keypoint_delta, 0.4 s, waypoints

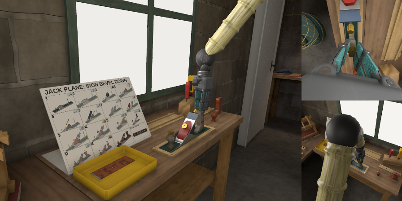R 254 293 1026, 1 100 0, -50 0 87, 20. Base. Camera 426, 1 26 97, 100 -3 0

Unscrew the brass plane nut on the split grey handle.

R500500500509501526490501477
